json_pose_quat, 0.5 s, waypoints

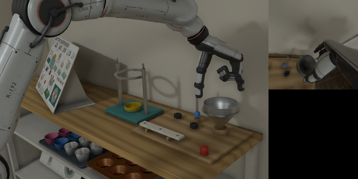R 785 172 167, 1 0 -100, 99 -17 1, 84, tips 21 -5 177, 21 139 178, 9 62 105, -14 57 94, -30 56 85. Camera 171 -675 539, 33 88 -33, 92 -37 -8
{"arm": {"position": [0.785, 0.172, 0.167], "rotation": [0.003, 0.764, 0.645, 0.004], "gripper": 0.084, "thumb": [0.021, -0.005, 0.177], "index": [0.021, 0.139, 0.178], "middle": [0.009, 0.062, 0.105], "ring": [-0.014, 0.057, 0.094], "little": [-0.030, 0.056, 0.085]}}

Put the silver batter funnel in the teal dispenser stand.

{"arm": {"position": [0.786, 0.171, 0.121], "rotation": [0.003, 0.764, 0.645, -0.001]}}
